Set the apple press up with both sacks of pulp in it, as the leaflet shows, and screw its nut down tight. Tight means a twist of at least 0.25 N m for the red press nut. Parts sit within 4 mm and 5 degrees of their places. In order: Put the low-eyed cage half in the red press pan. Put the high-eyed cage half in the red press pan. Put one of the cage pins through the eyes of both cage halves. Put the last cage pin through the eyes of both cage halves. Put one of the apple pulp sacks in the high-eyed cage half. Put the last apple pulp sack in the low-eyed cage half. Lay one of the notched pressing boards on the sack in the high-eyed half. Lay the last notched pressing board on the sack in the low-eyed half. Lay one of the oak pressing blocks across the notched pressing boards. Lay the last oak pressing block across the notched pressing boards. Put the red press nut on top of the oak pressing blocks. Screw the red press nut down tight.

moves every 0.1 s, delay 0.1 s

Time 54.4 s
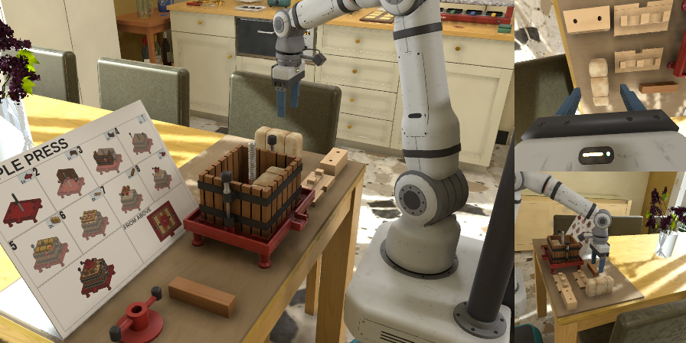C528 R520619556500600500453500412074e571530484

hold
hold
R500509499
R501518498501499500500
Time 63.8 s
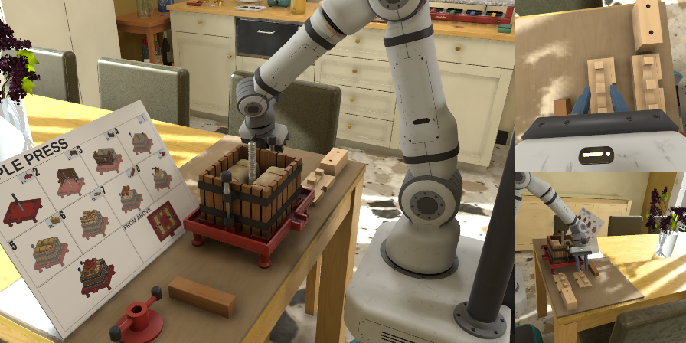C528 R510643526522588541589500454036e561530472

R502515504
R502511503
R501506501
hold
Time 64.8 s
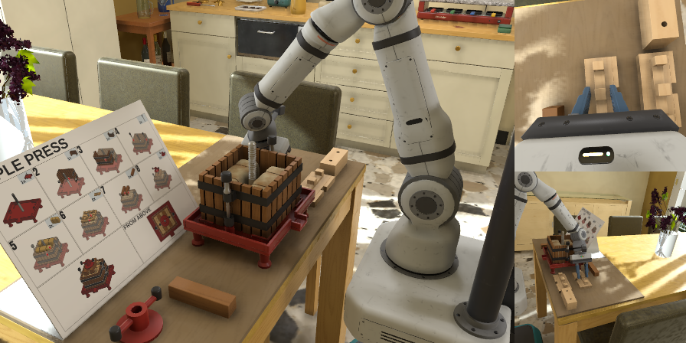C528 R511651528522588541589500454032e556532475

hold
hold
R500498500
R499490501501499502500
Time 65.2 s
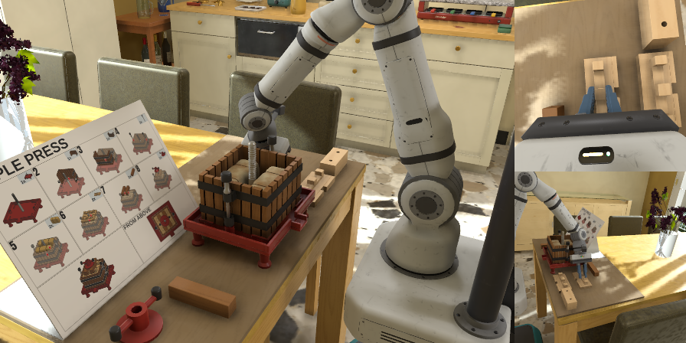C528 R511651528522588541589500454020e556532475

R497479502503497504500
R491466504506491509500
R484458506508486512500
R478455507510482513500
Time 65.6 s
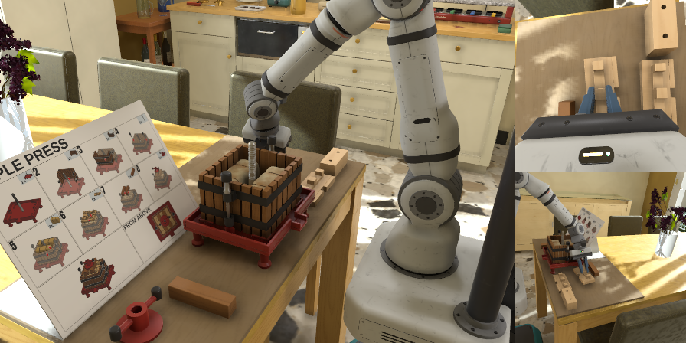C528 R509643529513588546591508459020e563529471

R474457507511479513500
R471461505511477511500
R470464502511476509500
R469467499511476508500
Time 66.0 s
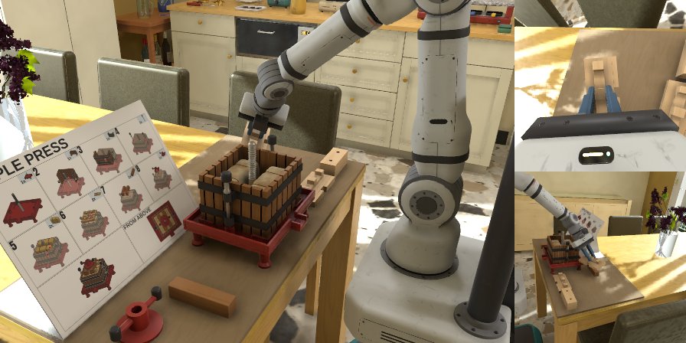C528 R497623532478578559595531495020e578526464

R469469495510476507500
R470471491510475505500
R471473488511475504500
R473475484511475504500
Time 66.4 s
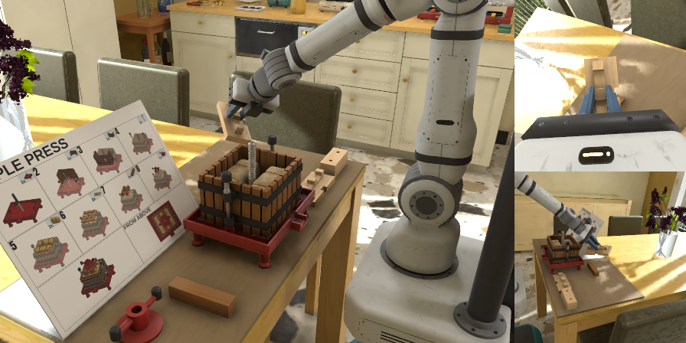C528 R484610530450566557587536534020e585525461

R475476480510474503500
R478477477510474502500
R480477475511475502500
R483477472511475502500
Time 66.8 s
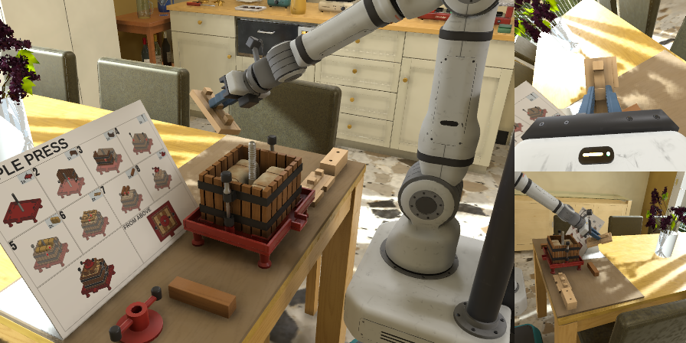C528 R473600521429556543566531569020e589525459

R486479469511474501500
R490480467511475500500
R493481466511475499500
R497482465511475499500
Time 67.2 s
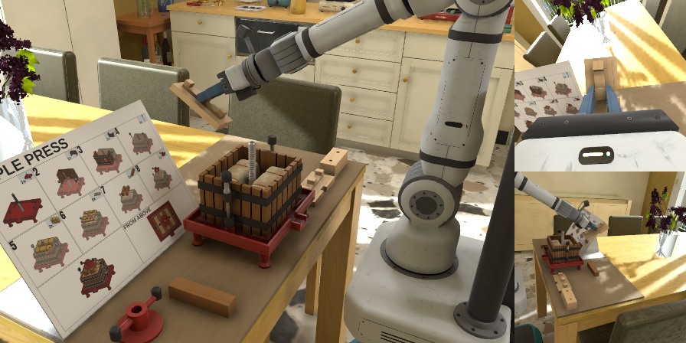C528 R468593509417550525539520590020e593526457

R501482464511475499500
R505483464512475499500
R509485464512475498500
R513487465512476498500
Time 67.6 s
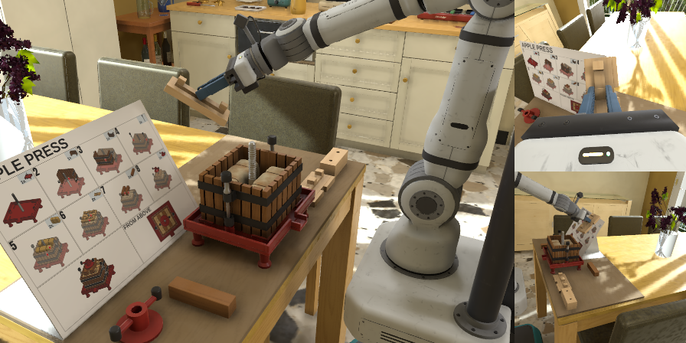C528 R468585492413549499499500600020e598526454

R517488465513476497500
R522490467513476496500
R527493469513477496500
R532498472514477494500
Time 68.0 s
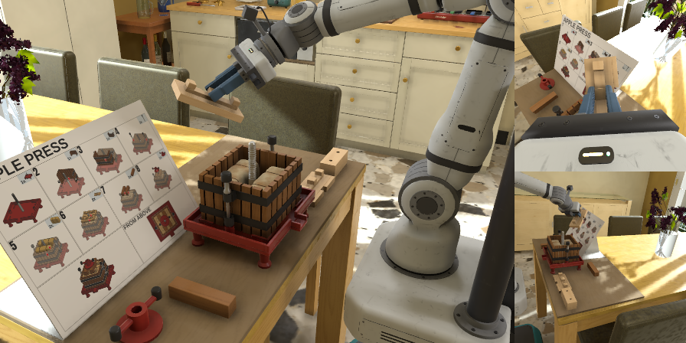C528 R476580477420556480464482592020e605527451

R537503475514478492500
R540510481513479490500
R541519485511480488500
R537528490508482485500
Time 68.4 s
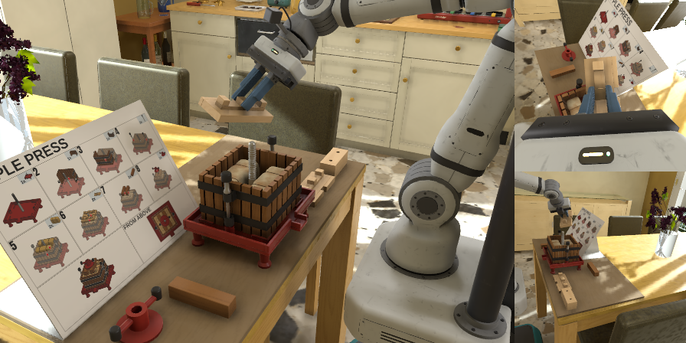C528 R493583467436570469435472571020e613529448

R531535494506484483500
R524542497502485480500
R519545498500487479500
R511539499498492484500
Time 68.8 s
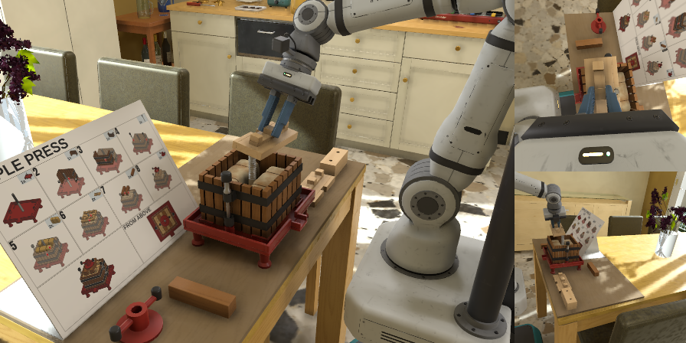C528 R504596465460584463417484553020e610528449

R506528499498496490500
R503514500
hold
R501500500500500500500
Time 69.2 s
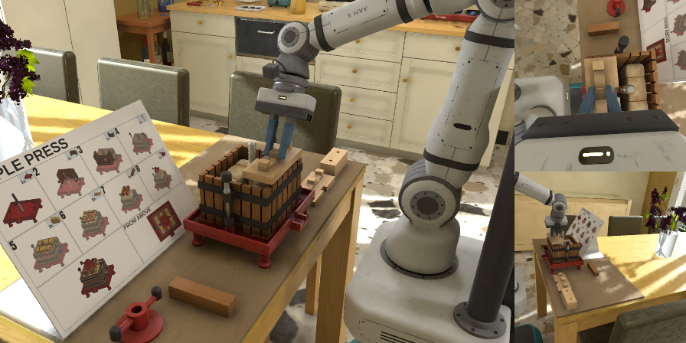C528 R507609464478588458411500546020e601526454

hold
R499500500
R495500501
R492500502500500499500
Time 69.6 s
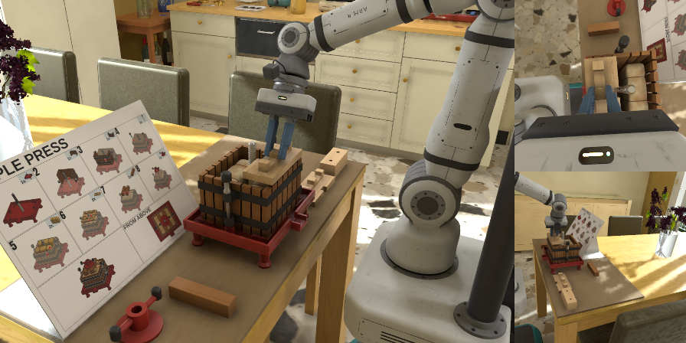C528 R507609464478588458411500546020e601526454

R490501503
R491502502
R495505501
R499507500
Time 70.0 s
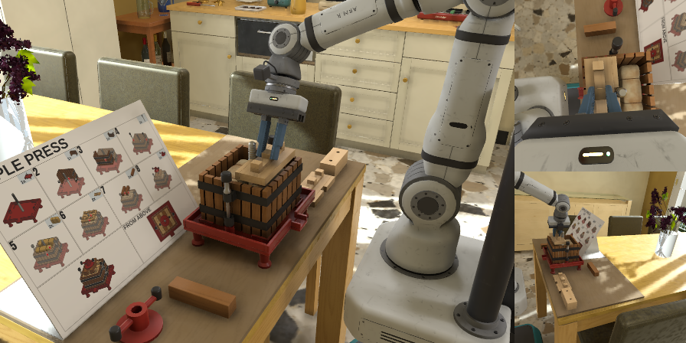C528 R504610465479589458411501546020e596526456

R501505500
R501503500
R501507500
R501513500
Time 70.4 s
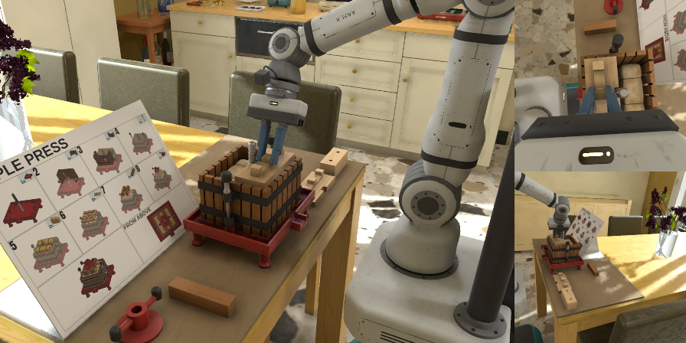C528 R504612465479589458411501546020e595526456

R501511500
R501505500
R500501500
hold
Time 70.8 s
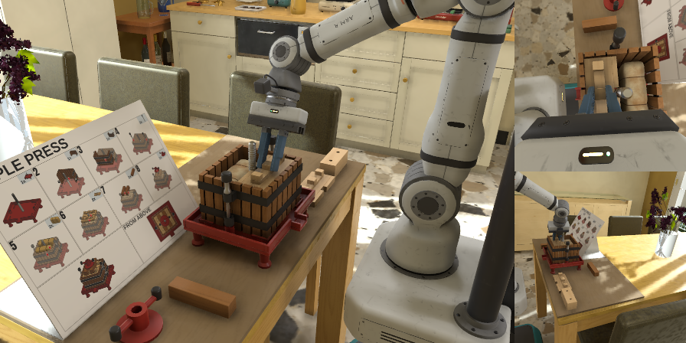C528 R504616465479588458411501546020e594526457

R500500500
hold
R500500500500500500514
R500500500500500500505
hold
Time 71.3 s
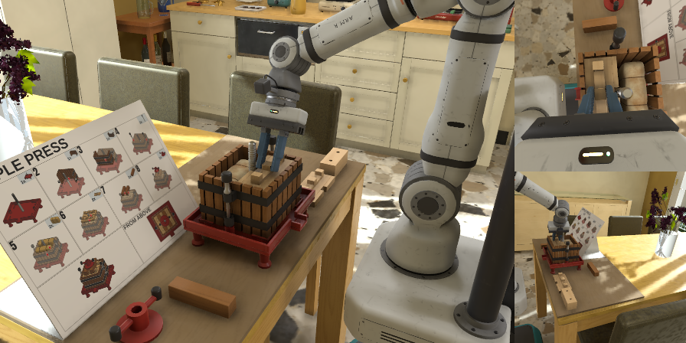C528 R504616465479588458411501546022e594526457

hold
R500499500
R500491500
R501483501
R505480506
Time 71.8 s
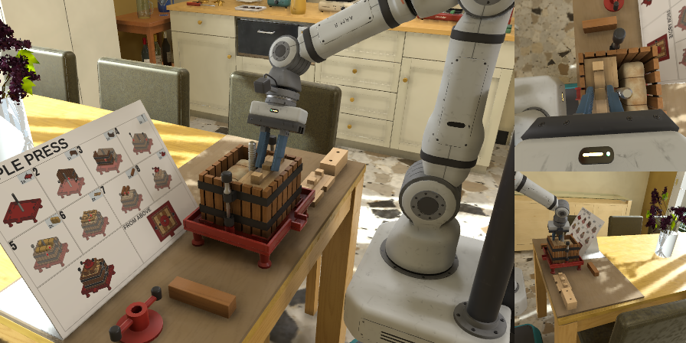C528 R504616465479588458411501546025e594526457

R509483514499500500500
R515486526497500501500
R522489536496500502500
R526491542495500503500
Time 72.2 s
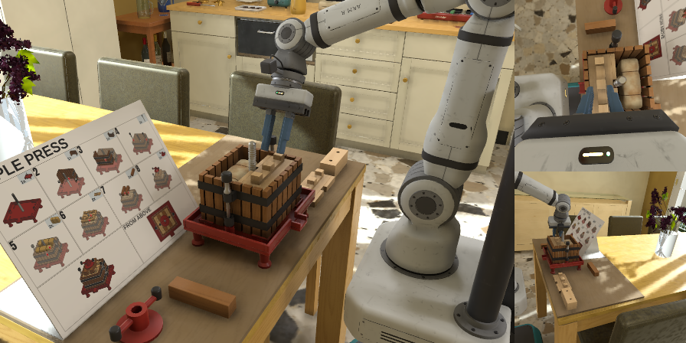C528 R507608469479588457411501546025e597526454

R527492545494500503511
R527495546494500503500
R528497546494500503500
R528502545493500503500
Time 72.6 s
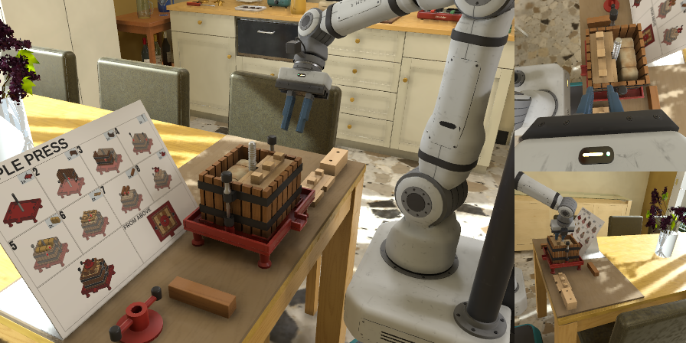C528 R519604490474582449411500546025e593526454

R526507544493500503500
R525513541494500503500
R523519538495500503500
R520529532496499502500
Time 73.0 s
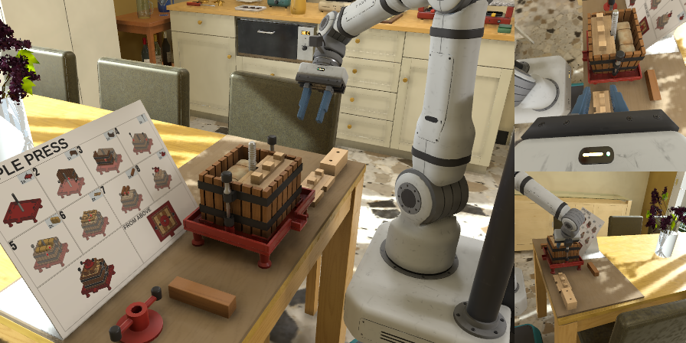C528 R529605506470576442412500547036e585526465

R516536526497499501500
R511542518
R507545512
R503540505
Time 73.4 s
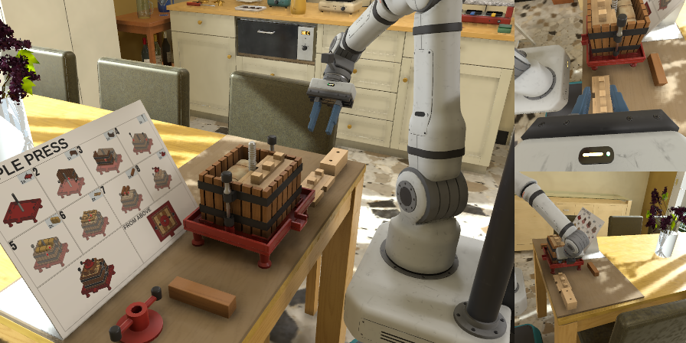C528 R537618519467571438411500546036e581528482

R501529500
R500515499
hold
hold
